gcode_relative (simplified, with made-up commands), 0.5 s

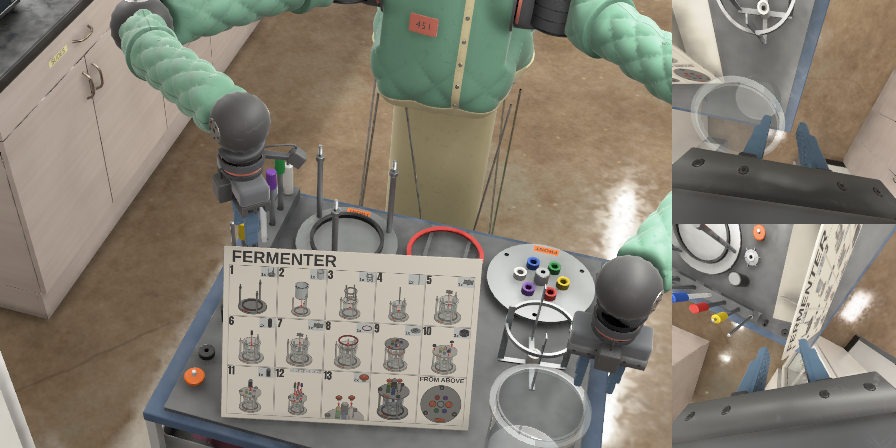R 910 -197 314, 0 0 -100, 77 63 0, 41. L 984 379 211, -1 0 -100, 3 100 0, 36. Base. Camera 1897 184 1304, -71 -17 -68, -25 97 2

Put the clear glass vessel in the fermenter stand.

T1 G91 G1 X-0.4 Y-0.5 Z0.2
T2 G91 G1 X30.0 Y-3.1 Z-4.1
